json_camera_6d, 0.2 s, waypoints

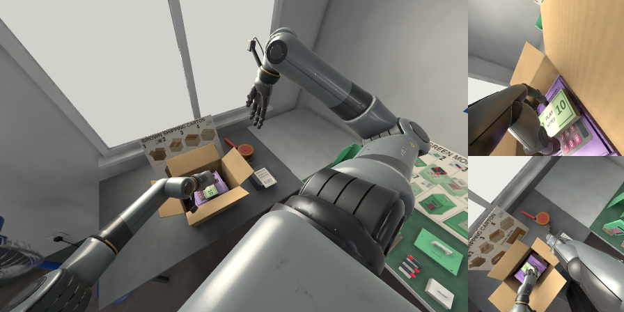R 18 -147 538, -74 63 24, 46 21 87, 28, tips 59 103 74, 33 142 97, 6 153 101, -22 144 97. L -133 139 756, -21 32 92, -82 46 -34, 43, tips 16 -8 124, 27 -89 125, 6 -45 64, -14 -43 57. Base. Head -45 48. Camera 800, 0 -67 -74
{"right": {"position": [0.018, -0.147, 0.538], "rotation": [-0.493, -0.750, 0.440, 0.456, 0.208, 0.865], "gripper": 0.028, "thumb": [0.059, 0.103, 0.074], "index": [0.033, 0.142, 0.097], "middle": [0.006, 0.153, 0.101], "ring": [-0.022, 0.144, 0.097]}, "left": {"position": [-0.133, 0.139, 0.756], "rotation": [0.535, 0.829, -0.167, -0.819, 0.460, -0.343], "gripper": 0.043, "thumb": [0.016, -0.008, 0.124], "index": [0.027, -0.089, 0.125], "middle": [0.006, -0.045, 0.064], "ring": [-0.014, -0.043, 0.057]}, "base": [0.000, 0.000, 0.000], "head": [-0.783, 0.837]}

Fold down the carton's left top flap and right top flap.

{"right": {"position": [0.018, -0.146, 0.539], "rotation": [-0.489, -0.756, 0.436, 0.459, 0.203, 0.865], "gripper": 0.028, "thumb": [0.058, 0.103, 0.074], "index": [0.033, 0.143, 0.097], "middle": [0.006, 0.152, 0.102], "ring": [-0.022, 0.144, 0.098]}, "left": {"position": [-0.133, 0.139, 0.756], "rotation": [0.534, 0.829, -0.167, -0.819, 0.459, -0.343], "gripper": 0.052, "thumb": [0.017, -0.001, 0.124], "index": [0.028, -0.093, 0.125], "middle": [0.006, -0.045, 0.070], "ring": [-0.014, -0.041, 0.064]}, "base": [0.000, 0.000, 0.000], "head": [-0.783, 0.837]}
